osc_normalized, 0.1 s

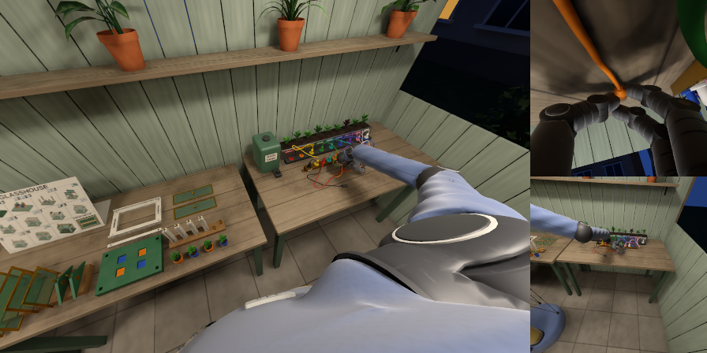R 653 -996 863, -4 -82 -57, 90 -27 34, 0, tips 0 -10 173, 15 17 178, -15 1 173. Base. Camera 126 -41 1734, 61 -26 -75, -40 -92 0

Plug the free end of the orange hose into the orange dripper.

[0.001, -0.003, 0.024, 0.000, 0.000, 0.000, 1.00, 0.000, 0.008, -0.001, 0.000, -0.008, -0.003, 0.000, 0.000, 0.000, 0.000, 0.000, 0.000]
